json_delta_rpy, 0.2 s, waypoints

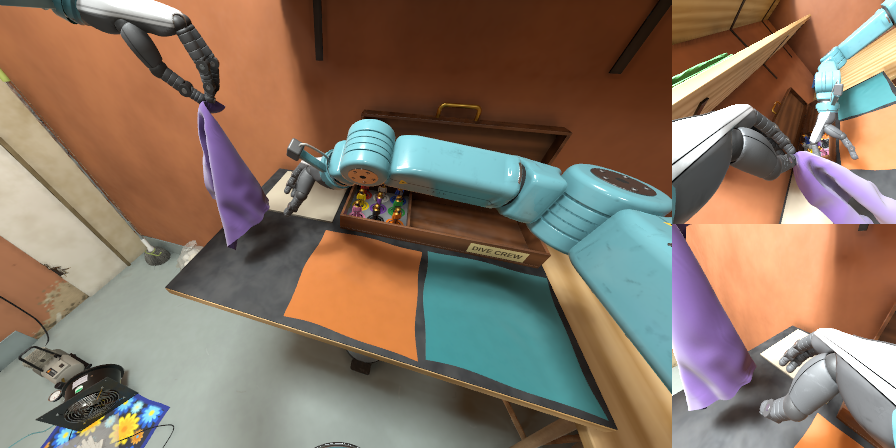R 570 73 143, -3 61 -79, 100 4 0, 56, tips 15 11 124, 21 82 126, 4 82 125. L 580 180 338, 7 -30 -95, -21 93 -31, 0, tips 15 -43 122, 21 -55 125, 5 -53 123. Base. Head -3 43. Camera 184 -4 427, 73 -4 -68, -5 -100 0

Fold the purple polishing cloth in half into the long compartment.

{"right": {"position": {"x": 6.8, "y": 12.5, "z": 9.0}, "rotation": {"roll": 0.0, "pitch": -0.5, "yaw": 5.5}, "grip": 0.59, "thumb": {"thumb_x": 0.1, "thumb_y": -0.1, "thumb_z": 0.0}, "index": {"index_x": 0.0, "index_y": 0.1, "index_z": 0.0}, "middle": {"middle_x": 0.0, "middle_y": 0.1, "middle_z": 0.0}}, "left": {"position": {"x": 0.0, "y": 0.1, "z": 0.3}, "thumb": {"thumb_x": 0.7, "thumb_y": -6.4, "thumb_z": -2.6}, "index": {"index_x": -0.6, "index_y": 7.2, "index_z": -2.8}, "middle": {"middle_x": 0.0, "middle_y": -0.3, "middle_z": 0.1}}, "base": {"forward": 0.0, "left": 0.1, "turn_left": 0.0}, "head": {"pan": 0.0, "tilt": -0.1}}
